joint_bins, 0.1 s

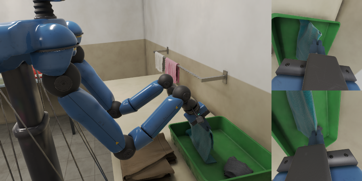R joints -11 23 105 -6 -94 -82, 644 -126 192, 56 1 -83, 83 1 56, 4. L joints -20 25 101 -12 -94 107, 641 57 192, 57 1 -82, 82 1 57, 4. Torso joints 647. Base. Camera 192 -841 702, 17 92 -36, 97 -21 -7

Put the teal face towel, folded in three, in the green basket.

127 125 130 128 125 128 4 128 124 131 130 125 129 3 128 128 128 128
